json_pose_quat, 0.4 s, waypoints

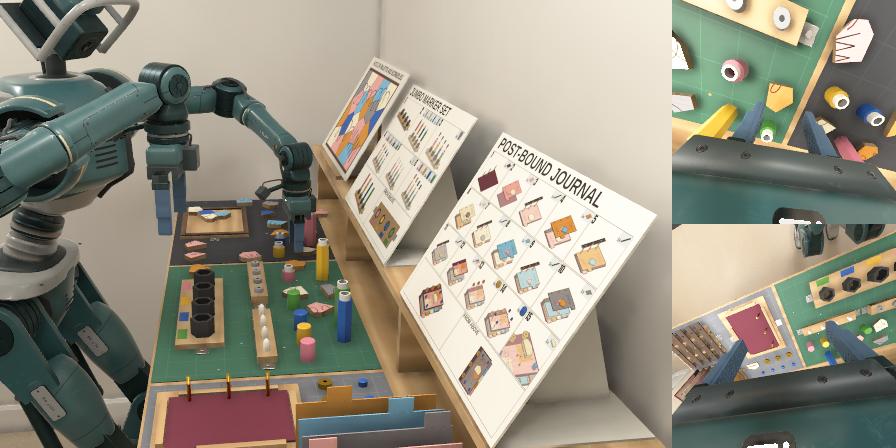R 311 -332 289, 1 0 -100, 0 100 0, 110. L 488 182 61, 0 1 -100, -24 97 1, 54. Base. Camera 550 -1456 652, 2 95 -31, 100 -1 2
{"right": {"position": [0.311, -0.332, 0.289], "rotation": [0.005, 0.000, 1.000, -0.002], "gripper": 0.110}, "left": {"position": [0.488, 0.182, 0.061], "rotation": [0.000, -0.119, 0.993, 0.003], "gripper": 0.054}, "base": [0.000, 0.000, 0.000]}

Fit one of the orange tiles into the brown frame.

{"right": {"position": [0.311, -0.331, 0.290]}, "left": {"position": [0.488, 0.174, 0.018]}}
